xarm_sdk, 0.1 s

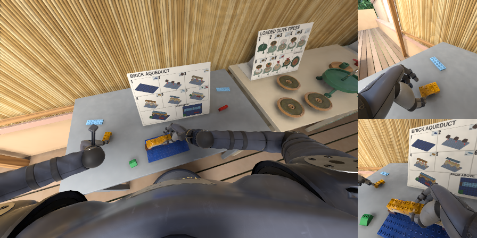R 347 27 809, -11 69 -72, 99 16 0, 16, tips 16 25 124, 16 66 125, 6 45 62, -10 43 56, -22 41 51. L 381 365 790, 51 -9 -86, -16 -99 0, 30, tips 15 -16 124, 15 -78 125, 6 -44 74, -10 -40 66, -22 -39 60. Base. Head -8 60. Camera 116 -9 1387, 50 -7 -87, -14 -99 0
right.set_servo_cartesian([346.6, 26.6, 809.2, 179.9, -44.2, 99.4])
right.set_gripper_position(138)
right.move_thumb(15.6, 25.0, 124.3)
right.move_index(15.8, 66.0, 125.4)
right.move_middle(6.1, 45.2, 62.3)
right.move_ring(-10.0, 43.4, 55.8)
right.move_little(-21.7, 41.3, 50.8)
left.set_servo_cartesian([380.9, 365.3, 789.8, 179.8, -31.0, -9.2])
left.set_gripper_position(266)
left.move_thumb(15.1, -15.8, 124.3)
left.move_index(15.4, -78.2, 125.3)
left.move_middle(6.4, -43.5, 74.0)
left.move_ring(-9.8, -40.1, 66.0)
left.move_little(-21.5, -38.8, 59.8)
base.move(0.0, 0.0, 0.0)
head.move(-8.0, 60.0)

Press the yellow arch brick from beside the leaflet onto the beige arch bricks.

right.set_servo_cartesian([346.5, 27.0, 807.7, 179.9, -44.2, 99.4])
right.set_gripper_position(1)
right.move_thumb(17.0, 42.0, 120.0)
right.move_index(17.2, 49.5, 120.4)
right.move_ring(-10.1, 43.6, 55.6)
right.move_little(-21.3, 41.3, 50.9)
left.set_servo_cartesian([380.8, 365.5, 789.8, 179.8, -31.0, -9.2])
left.set_gripper_position(267)
left.move_thumb(15.0, -16.5, 124.2)
left.move_index(15.3, -78.0, 124.9)
left.move_middle(6.7, -43.4, 73.7)
left.move_ring(-9.7, -40.2, 65.9)
left.move_little(-21.4, -38.8, 59.7)
base.move(0.1, 0.0, 0.0)
head.move(-8.0, 59.9)
